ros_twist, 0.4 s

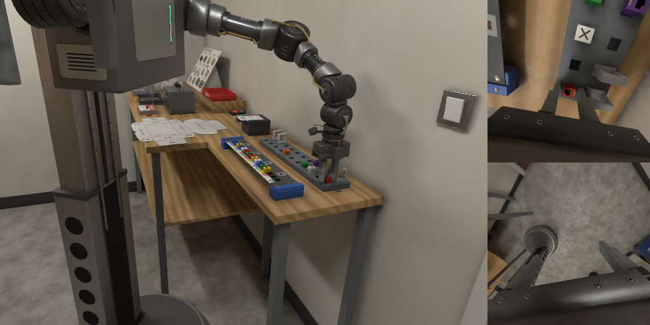R 329 -560 447, 0 0 -100, 0 -100 0, 110. L 600 214 40, 0 0 -100, 82 58 0, 32. Base. Camera 558 -823 479, -21 91 -37, 97 24 3

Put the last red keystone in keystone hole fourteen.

right_twist: {linear: {x: 0.000, y: 0.000, z: 0.000}, angular: {x: 0.00, y: 0.00, z: 0.00}}
right_gripper: {position: 0.110}
left_twist: {linear: {x: 0.000, y: 0.000, z: -0.001}, angular: {x: 0.00, y: 0.00, z: 0.00}}
left_gripper: {position: 0.012}
cmd_vel: {linear: {x: 0.000, y: 0.000}, angular: {z: 0.000}}
